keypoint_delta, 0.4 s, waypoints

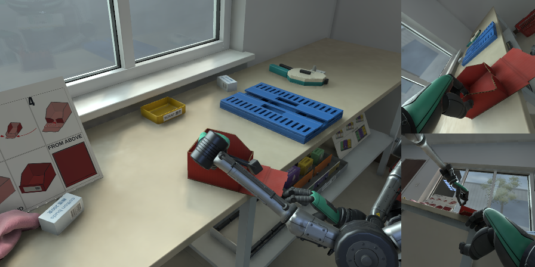R 235 667 692, -91 40 9, -36 -88 31, 41, tips 15 21 124, 21 76 125, 4 78 125, -12 77 122, -28 79 109. L 37 536 739, -15 92 36, -32 30 -90, 0, tips 16 -43 122, 17 -54 124, 7 -45 63, -10 -43 56, -22 -41 51. Base. Camera 1410, 0 51 86, 100 0 0

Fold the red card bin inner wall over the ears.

R486498501501503504499494508t500497500i501500500m500498500r500499500l500499500 L499505501502501498502501498t511481490i505525486m500500501r500500500l500500500
